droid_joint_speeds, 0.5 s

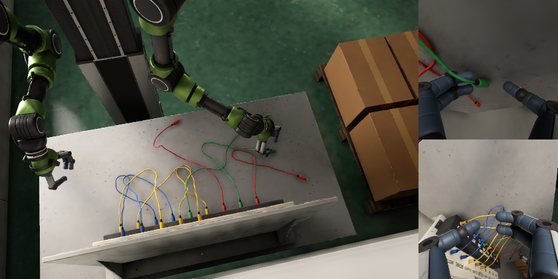R joints 3 -35 141 0 -63 -158, 320 -200 1064, 9 24 -97, -94 34 -1, 24, tips 0 -21 129, 12 20 131, -12 20 130. L joints 52 -11 88 -45 -52 -72, 294 571 864, 35 29 -89, -64 77 0, 46, tips 0 32 129, 12 -31 130, -12 -31 131. Torso joints 807. Base. Camera 724 216 2153, -37 7 -93, 19 98 0

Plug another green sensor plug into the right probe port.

[0.00, 0.00, 0.00, 0.00, 0.00, 0.00, 0.81, 0.000, 0.000, 0.000, 0.000, 0.000, 0.000, 0.000, 0.000, 0.000, -0.03, -0.01, 0.04, 0.01, -0.04, 0.00, 0.63, 0.000, 0.000, 0.000, 0.000, 0.000, 0.000, 0.000, 0.000, 0.000, 0.000, 0.000, 0.000, 0.000]
